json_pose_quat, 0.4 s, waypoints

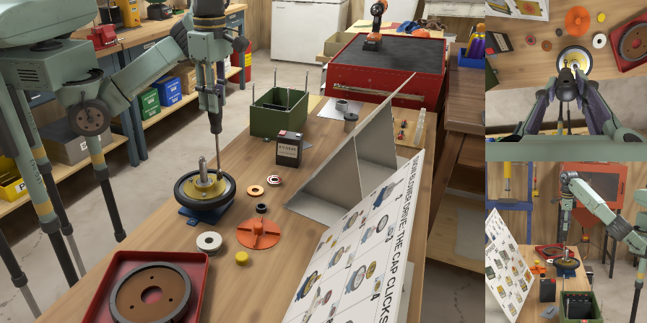R 635 -104 283, 1 -1 -100, -35 -94 1, 31. Base. Camera 856 -794 570, -20 83 -53, 98 22 -2
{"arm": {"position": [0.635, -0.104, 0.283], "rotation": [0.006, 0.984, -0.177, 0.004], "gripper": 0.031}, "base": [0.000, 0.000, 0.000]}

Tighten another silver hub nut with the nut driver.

{"arm": {"position": [0.633, -0.107, 0.279], "rotation": [0.006, 0.790, -0.613, -0.002], "gripper": 0.022}}
